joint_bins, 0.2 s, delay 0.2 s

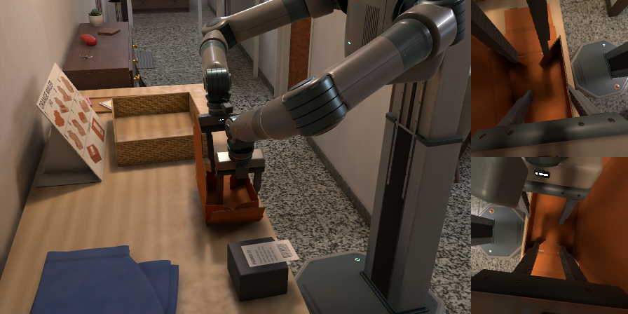R joints 65 28 -91 106 69 -73 -5, 511 -39 70, -2 19 -98, 99 -10 -4, 53. L joints 76 28 -116 104 73 -48 -14, 495 52 18, -4 -27 -96, -99 10 1, 89. Torso joints 801. Base. Camera 846 1262 788, -24 -86 -45, -96 27 0

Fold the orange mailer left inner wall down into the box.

128 128 128 128 128 128 128 108 128 128 128 128 128 128 128 180 128 128 128 128
